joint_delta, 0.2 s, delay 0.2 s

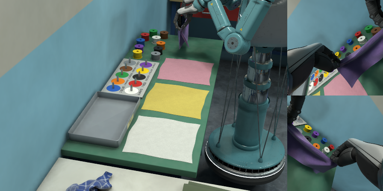R joints 29 19 -52 128 -6 -103 54, 415 -84 172, 14 -1 -99, 99 -4 14, 0, tips 12 49 121, 22 50 124, 3 56 126. L joints 20 15 -37 130 -6 -97 37, 424 104 173, 14 0 -99, -99 5 -14, 0, tips 15 -43 123, 23 -53 126, 4 -54 124. Torso joints 390. Base. Camera 238 2116 917, 16 -85 -49, -98 -19 2

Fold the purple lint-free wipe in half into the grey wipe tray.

R501498499499499499500500t505512495i498491495m501490495 L499502502501502501500500t502484493i497515494m500504498 B500511500
